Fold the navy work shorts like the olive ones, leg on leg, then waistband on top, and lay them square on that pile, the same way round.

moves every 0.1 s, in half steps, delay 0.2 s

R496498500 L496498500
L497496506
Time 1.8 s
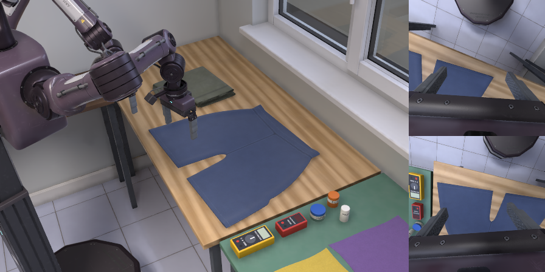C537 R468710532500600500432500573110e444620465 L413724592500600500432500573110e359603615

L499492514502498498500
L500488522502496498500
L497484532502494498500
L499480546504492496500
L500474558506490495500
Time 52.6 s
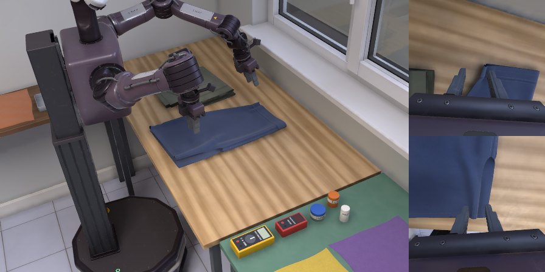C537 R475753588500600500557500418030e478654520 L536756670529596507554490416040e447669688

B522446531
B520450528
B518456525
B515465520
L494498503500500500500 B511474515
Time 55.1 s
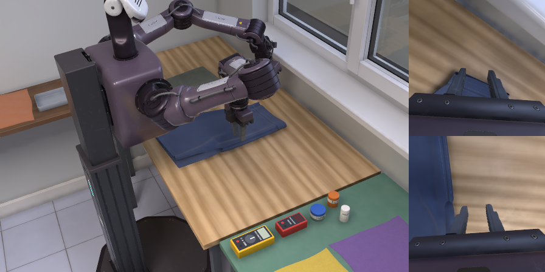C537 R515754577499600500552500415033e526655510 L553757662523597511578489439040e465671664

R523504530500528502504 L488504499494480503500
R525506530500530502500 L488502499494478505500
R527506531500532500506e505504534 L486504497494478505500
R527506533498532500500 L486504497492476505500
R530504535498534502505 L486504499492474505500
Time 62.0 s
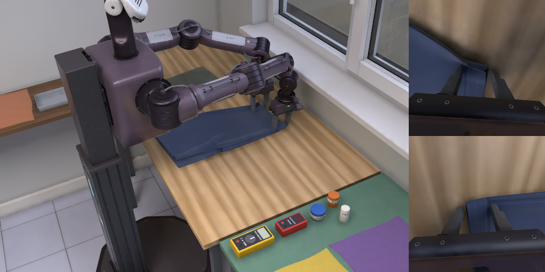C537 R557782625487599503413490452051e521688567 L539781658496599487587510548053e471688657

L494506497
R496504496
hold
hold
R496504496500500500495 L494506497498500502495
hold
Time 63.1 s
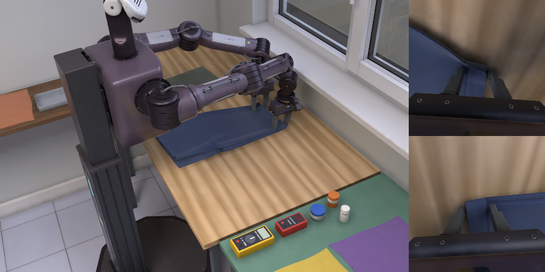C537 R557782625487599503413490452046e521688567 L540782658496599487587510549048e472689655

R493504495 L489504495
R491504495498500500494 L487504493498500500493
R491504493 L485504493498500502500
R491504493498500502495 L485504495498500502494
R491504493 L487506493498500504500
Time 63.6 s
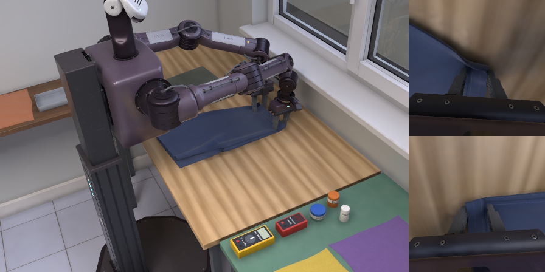C537 R557782625487599502413489452035e521688567 L539782657495599487587511549037e471689657

R491504495498500502495 L489506495498500504495
R491504493498500504500 L487506493498500504500
R491504495498500504495 L487504495498500504494
R491504493498500504500 L487506495496500504500
R491504493496500504494 L487506495496500504494
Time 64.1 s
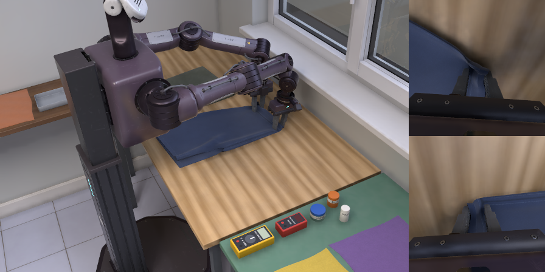C537 R555782624483599501414485452022e520689569 L537782656492599486586514549023e472689655

R491504493496500504500 L487506495497500506500
R491504493496500504494 L487506495497500506493
R491504493496500504500 L487506495499500506500
R489504493498500502493 L485506495499500506493
R489504493500500502493 L485504495
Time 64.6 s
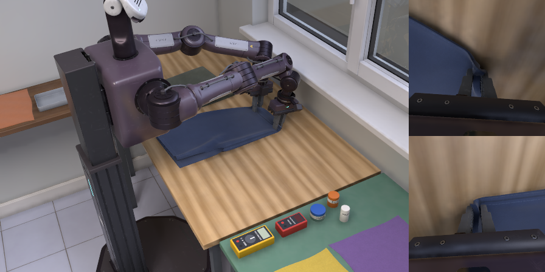C537 R554782623478598497415480452013e515691574 L536782656487598482585520548014e474692648

R489504491 L485504495500500500494
R489502491 L485504495500500500494
R489504491 L485504495500500500494
hold
hold
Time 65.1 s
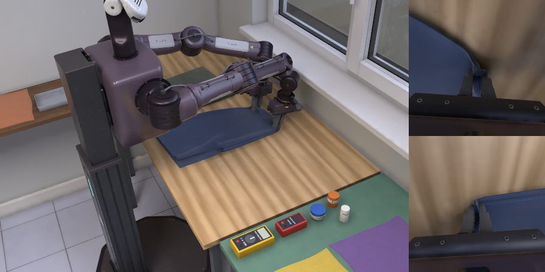C537 R553781623477597498415479452008e517691573 L535782655486597481585521548012e474692649

hold
L490506499
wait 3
R493496493 L490500497
R493488493500502498500 L490490497502500500500
R493480493e514478482 L490480497e492474521
R491472493500500496500 L490472497502500498500e489464529
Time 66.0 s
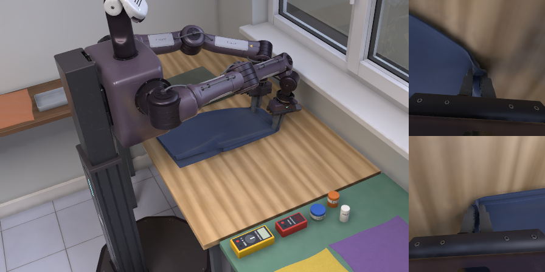C537 R553781623477597497415479452007e518690572 L535781654486597481585521548012e474691650

R489462493502500496500 L486464497504500496500e485464534
R487456493502500496500 L485456495504500496500e483466528
R487450491503500494500 L485450493504500496500e482464526
R483446490503500494500e516454458 L483444492503500494500e477458532
R479436486505500491500e514444456 L479436490505500491500e469448535
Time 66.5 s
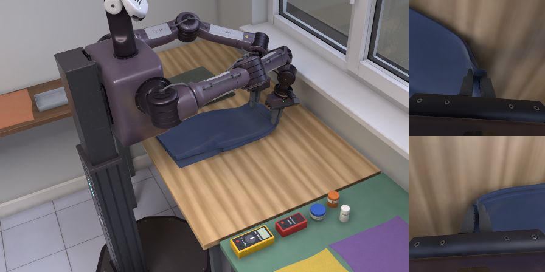C537 R551773622481598498414482453007e523681564 L533773654489598484586518548012e469681661

R472434485505500489500 L472434485505500489500e465452536
R468434483507500489500 L468434481507500487500e458458538
R464436479507500487500e503448445 L464436479507500487500e457454532
R459438476507500487500e499448448 L460438478507500487500e456448524
R457442476507500487500e497462450 L457442476507502487500e456458522
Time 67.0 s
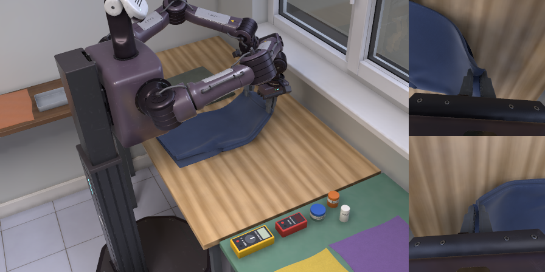C537 R545756619490599504413493452007e528667548 L527757651498599490587507549012e458667673

R460452478507500489500 L457454476507502489500e462474520
R462460480505500489500 L462460480505500489500e467480515
R466468481505500491500 L466468481505500491500
R468476483503500494500 L468476483503500494500
R474480484503500494500e494486484 L474480484504500496500
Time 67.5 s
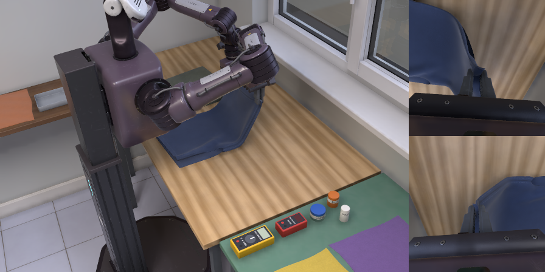C537 R534741612503599511413508452007e527656531 L516741644511599496587492548012e443656680

R477484488e493482489 L479484488502500496500
R481488490502498498500e493484493 L483488490
R485492491e494486497 L485492491502500498500e494486497
R489494493500500498500e496490498 L487494493e493482493
R489496495e498496500 L489496495e495486494
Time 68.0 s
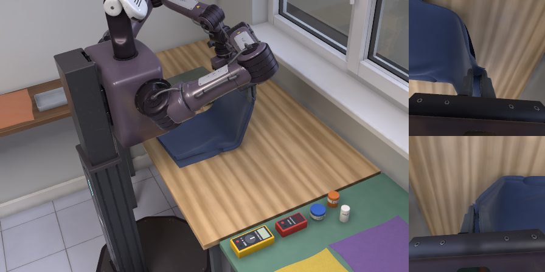C537 R528737609507599513413513452007e526652527 L510737641515599499587488548012e439654682

R494496497 L494498497
hold
hold
hold
L498498498
R498498500 L500498498
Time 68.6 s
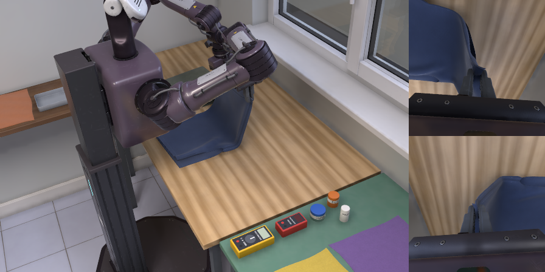C537 R526736608508599513413513452007e525651527 L508737640515599499587487548012e438651681

hold
L500498498
hold
R498498500502500498500
hold
B497500500
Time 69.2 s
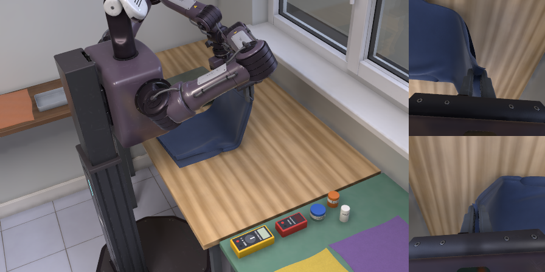C537 R526736608508599513413513452007e525651527 L509736640515599499587487548012e438651681

R500498498 B488500500
R498498496500500500500 B475500500
L492494497502500498500 B462500500
B452500501
B445500501
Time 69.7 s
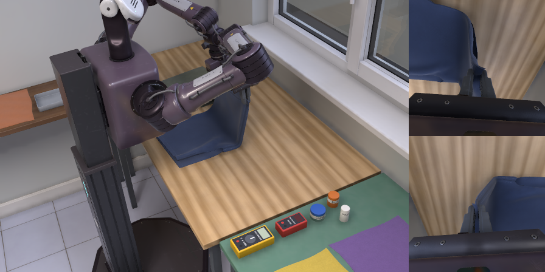C537 R521737605508599513413513452007e520651524 L503737637515599499587488548012e433651678

B440500501
B439500500
B442500500
B447500501
B454500501
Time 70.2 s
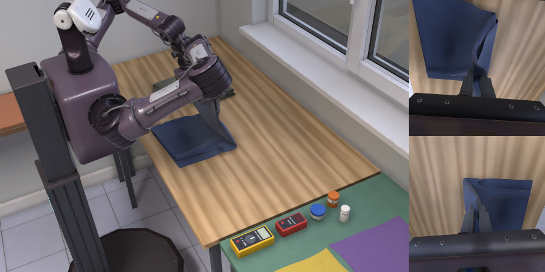C537 R492736589508599514414514452007e494651509 L474736621516599500586486548012e406651663

B463500500
B475500500
B488500500
hold
hold
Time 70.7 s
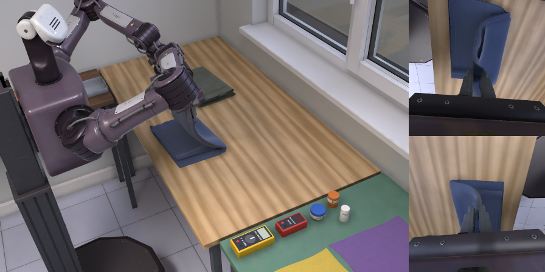C537 R473736579508599514414514452007e473651498 L455736611516599500586486549012e385651651

hold
hold
L491494495
hold
hold
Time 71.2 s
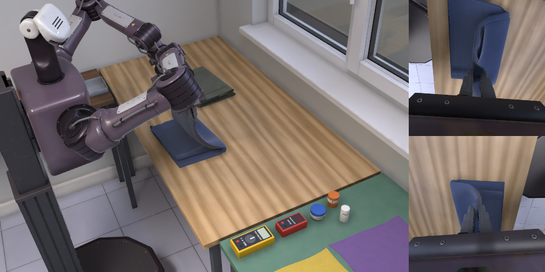C537 R474736580508599514414514452007e473651498 L456736611515599500586487548012e385651652

hold
hold
hold
R491502495502500498500 L492502497502500498500
R489506493504500496500 L487506493501502494500
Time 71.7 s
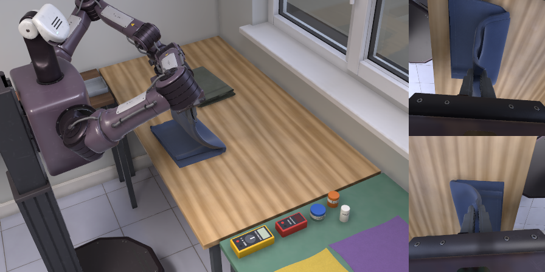C537 R474736579508599514414514452007e473651498 L456736611515599500586487549012e385651652

R487510491506500495500 L485510491501502494500
R483514490505500493500 L483512492503500492500
R479518486505500491500 L479516488503500490500
R474522484507500491500 L475522486503500488500
R470530483509500489500 L470528485505500487500
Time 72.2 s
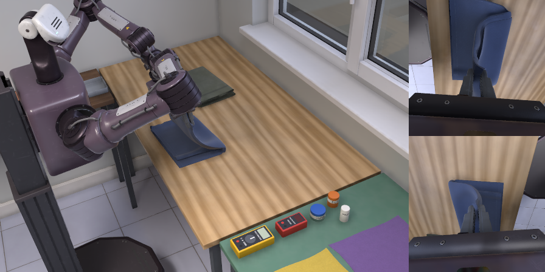C537 R470740577514597518415521452007e474652494 L452740609522597502586479548011e383652654

R468538481511500485500 L466536483507500485500
R464546479510500483500 L464546481508500483500
R462554478510500483500e508516523 L462554480510500481500e520516498
R464560479510500481500e508520539 L462560480510502481500e535520490
R464562479510500481500e509528553 L464562479510500481500
